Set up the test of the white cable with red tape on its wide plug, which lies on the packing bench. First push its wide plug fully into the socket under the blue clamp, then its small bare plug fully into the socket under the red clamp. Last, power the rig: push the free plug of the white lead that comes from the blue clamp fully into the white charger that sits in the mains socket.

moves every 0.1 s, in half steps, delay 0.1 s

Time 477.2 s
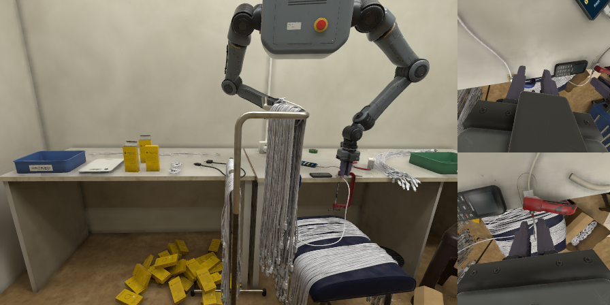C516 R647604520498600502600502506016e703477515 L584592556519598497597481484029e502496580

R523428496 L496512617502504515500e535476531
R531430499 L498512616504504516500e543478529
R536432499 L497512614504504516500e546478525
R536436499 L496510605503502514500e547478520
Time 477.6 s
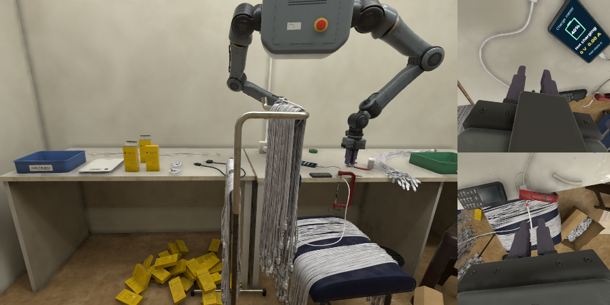C516 R653588520498600502600502506016e711464508 L584595581508600499598492481029e511491586

R531444499 L495508594502502512500e545480516
R522458499 L497508573500502509500e539484513
R515472498 L498506551501502506500
R508486498 L498502526
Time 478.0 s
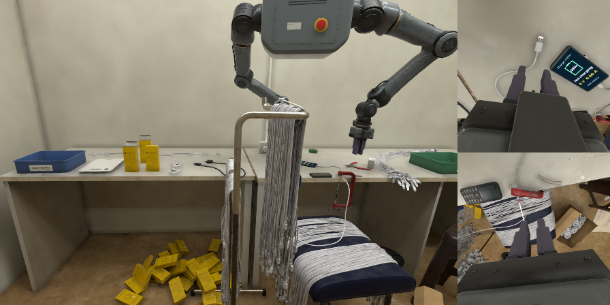C516 R659578519498600502600502506016e714454501 L583596598501600500598499479029e520488589

L499500507501500502500
R500500500
hold
L502502499
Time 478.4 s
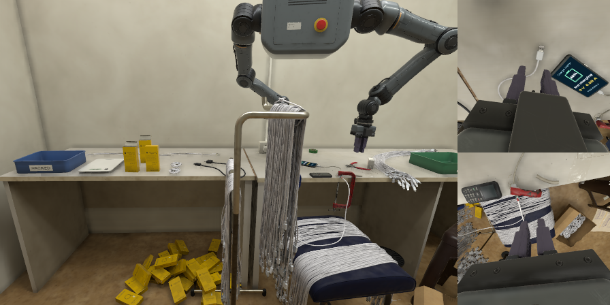C516 R659577519498600502600502506016e715454501 L583596599500600500598500479029e520488589

L502514499
L505526497501502502500
L510540497500504504500
L511550496501504506500
